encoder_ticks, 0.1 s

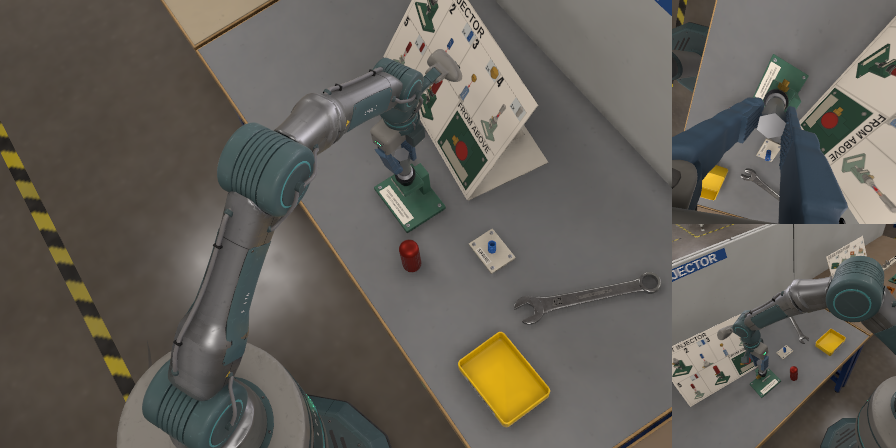R joints -39 44 87 0 49 103, 513 396 182, 0 0 -100, 90 44 0, 26. Torso joints 254. Base. Camera 346 -415 1680, -1 43 -90, 94 -31 -16
1600,2546,3035,2048,2608,3223,26,254,0,0,2048

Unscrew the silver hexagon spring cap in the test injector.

1593,2543,3040,2048,2602,2900,17,254,0,0,2048
